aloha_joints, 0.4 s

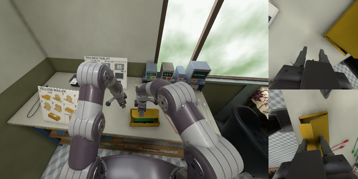R joints -27 17 44 75 -2 43 -66, 440 0 148, 3 -1 -100, 100 8 3, 47. L joints -5 47 -13 117 5 16 -55, 505 147 127, 23 -4 -97, -81 -57 -16, 44. Torso joints 680. Base. Camera 22 8 797, 69 7 -72, 10 -100 0
[-0.083, 0.813, -0.218, 2.039, 0.083, 0.278, -0.968, 0.46, -0.475, 0.305, 0.761, 1.301, -0.036, 0.748, -1.146, 0.50, 0.680, 0.000, 0.000, 0.000]

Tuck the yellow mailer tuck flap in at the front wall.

[0.009, 1.033, -0.237, 1.741, 0.533, 0.557, -1.799, 0.47, -0.587, 0.175, 0.913, 1.406, -0.417, 0.532, -0.709, 0.50, 0.680, 0.000, 0.000, 0.000]
